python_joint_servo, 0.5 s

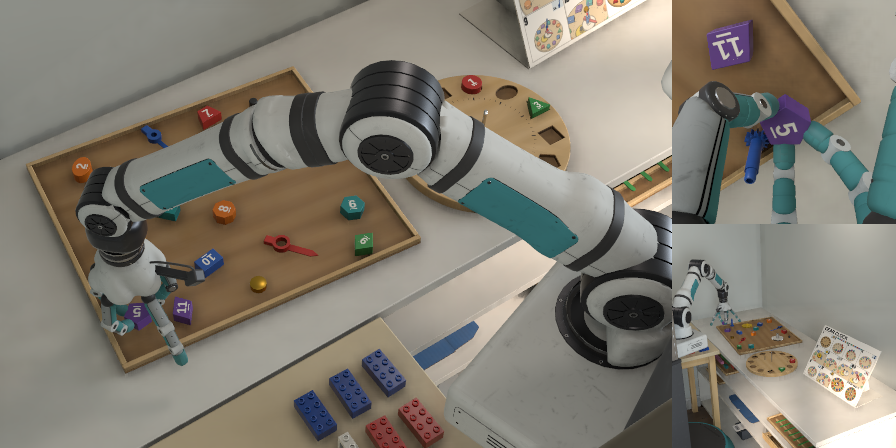R joints -29 50 77 0 52 -33, 621 315 58, 0 0 -100, 46 89 0, 28, tips 0 -20 146, 101 -33 138, 13 19 146, -13 18 147, -100 -32 140. Torso joints 625. Base. Camera -101 772 1316, 38 -48 -79, -77 -64 2
arm.servo_j([-0.512, 0.877, 1.351, -0.003, 0.911, -0.580])
arm.gripper.move(0.028)
arm.move_thumb(0.000, -0.020, 0.146)
arm.move_index(0.101, -0.033, 0.138)
arm.move_middle(0.013, 0.019, 0.146)
arm.move_ring(-0.013, 0.018, 0.147)
arm.move_little(-0.100, -0.032, 0.140)
torso.move(0.625)
base.move(0.000, 0.000, 0.000)

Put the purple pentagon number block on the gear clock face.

arm.servo_j([-0.362, 0.617, 1.773, -0.006, 0.752, -0.303])
arm.gripper.move(0.013)
arm.move_thumb(0.000, -0.008, 0.139)
arm.move_index(0.090, -0.029, 0.145)
arm.move_middle(0.006, 0.009, 0.141)
arm.move_ring(-0.006, 0.008, 0.141)
arm.move_little(-0.093, -0.030, 0.143)
